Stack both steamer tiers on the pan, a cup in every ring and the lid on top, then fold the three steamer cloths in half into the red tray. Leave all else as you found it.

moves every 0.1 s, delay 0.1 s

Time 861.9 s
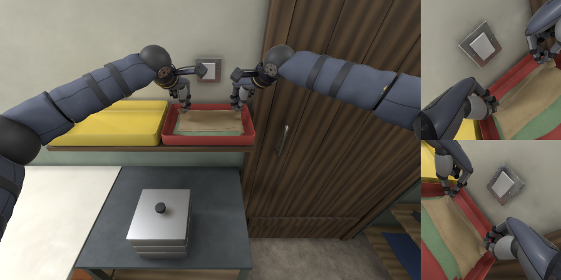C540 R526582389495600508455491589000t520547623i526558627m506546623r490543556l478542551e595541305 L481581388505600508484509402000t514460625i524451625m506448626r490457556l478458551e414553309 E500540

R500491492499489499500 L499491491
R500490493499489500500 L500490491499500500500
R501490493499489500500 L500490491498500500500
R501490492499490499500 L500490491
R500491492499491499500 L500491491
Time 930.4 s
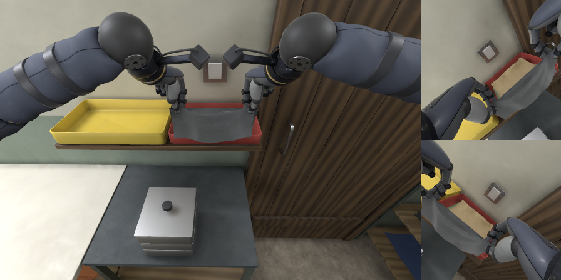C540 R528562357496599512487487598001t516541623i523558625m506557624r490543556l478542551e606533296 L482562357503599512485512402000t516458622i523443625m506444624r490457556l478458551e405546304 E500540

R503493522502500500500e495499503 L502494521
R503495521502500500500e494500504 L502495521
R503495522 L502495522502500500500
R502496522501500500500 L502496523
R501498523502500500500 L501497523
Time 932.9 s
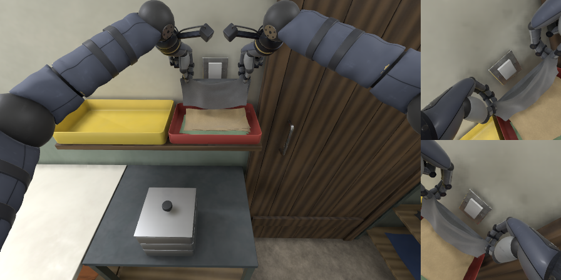C540 R530560396497598517487483598001t516542623i523558625m506557624r490543556l478542551e589536307 L484560397503598517485517403000t516458622i523443625m506444624r490457556l478458551e424545312 E500540

hold
hold
R500502499 L499502499
R500504499 L499504499
R500507499 L500506499
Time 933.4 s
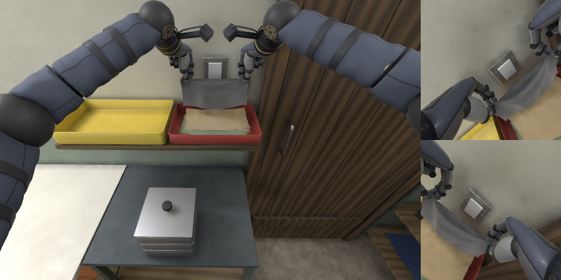C540 R530561396497598517487483598001t516542623i523558625m506557624r490543556l478542551e589536307 L483561396503599517485517403000t516458622i523443625m506444624r490457556l478458551e423546312 E500540

R500507498 L500507498
R501508496 L500508496
R501507494501500500500 L500507494501500500500
R500506493 L500506492
R500505492501500500500 L500505492501500500500e490501496
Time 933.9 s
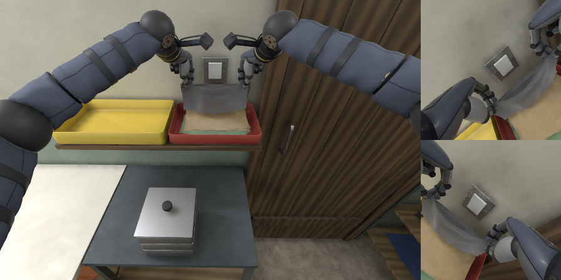C540 R530564394497598518487482597001t516542623i523558625m506557624r490543556l478542551e592538306 L484565394503598518485518403000t516458622i523443625m506444624r490457556l478458551e420548311 E500540

R500505491 L499505492
R500505491501500500500 L500504492501500500500
R500505492 L500505491
R500504492 L500504491
R500504491501500500500 L500504492501500500500
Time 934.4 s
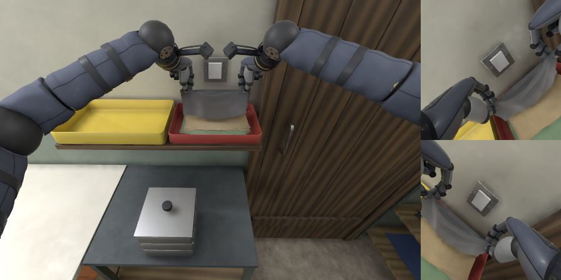C540 R530567390497598519487480597001t516542623i523558625m506557624r490543556l478542551e596539304 L484568390503598519485520403000t516458622i523443625m506444624r490457556l478458551e416549310 E500540

R500505491e507499496 L499504492
R500505492 L499505491
R500504492 L500506492
R500506492 L500506493
R500506493501500500500 L500506493501500500500
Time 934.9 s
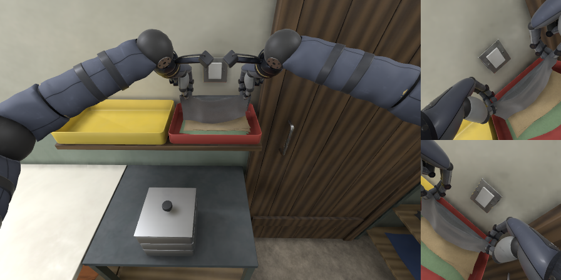C540 R530570385497598521487479597001t516542623i523558625m506557624r490543556l478542551e599540303 L483571385503598520485521403000t516458622i523443625m506444624r490457556l478458551e413551309 E500540

R500506493 L500506493
R500506493 L500506493
R500506494 L499506494
R500506495 L499506494
R500506496500500500500 L500505496
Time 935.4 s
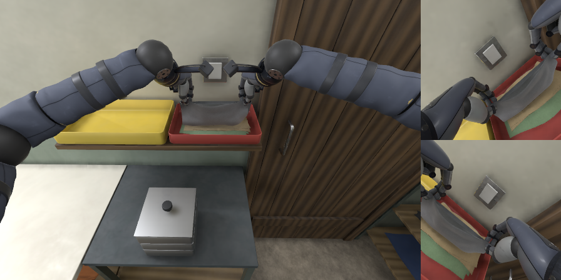C540 R530573382497598522487478597001t516542623i523558625m506557624r490543556l478542551e602542302 L483574382503598522485522403000t516458622i523443625m506444624r490457556l478458551e410553308 E500540

R501505496 L500504496501500500500
R501504497501500500500 L500504497
R500503498 L500503498
hold
R500500499
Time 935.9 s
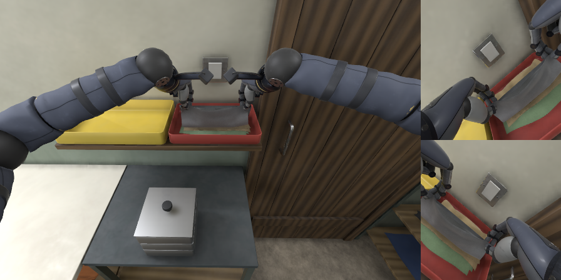C540 R530576380497597522487477597001t516542623i523558625m506557624r490543556l478542551e603543301 L483576381503597522485523404000t516458622i523443625m506444624r490457556l478458551e409555307 E500540

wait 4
L500499499
hold
hold
hold
R500497501 L500497501
R500494502 L500494502
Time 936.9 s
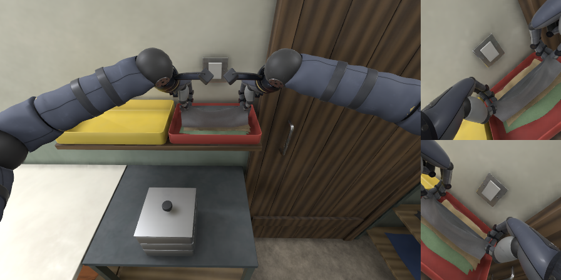C540 R530575380497597522487477597001t516542623i523558625m506557624r490543556l478542551e603542301 L483575381503597522485523404000t516458622i523443625m506444624r490457556l478458551e410554307 E500540

R500492502 L500492502
R500491503 L500490503
R500489504 L500489504
R500488505 L500489505
R500489507 L500489506
